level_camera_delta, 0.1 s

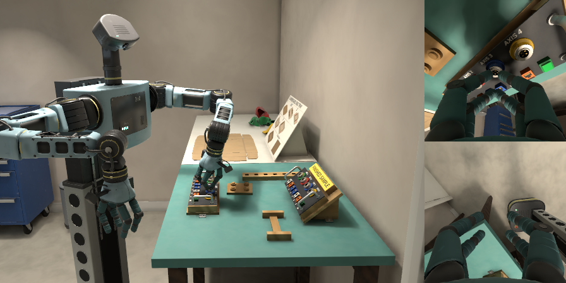R -247 450 844, 0 100 0, -85 0 53, 38, tips 18 -27 131, 19 27 131, -19 26 131, -19 -26 131. L -35 499 1255, -23 95 22, -69 0 -72, 7, tips 19 12 128, 19 -11 129, -19 -5 130, -19 5 130. Base. Camera 561, -1 26 97, 100 3 0

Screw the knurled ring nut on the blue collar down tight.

R501500500500500500501i500501500m500500500r500500500 L509503505501569500493t500482491i500530481m500532475r500468475 B500500500
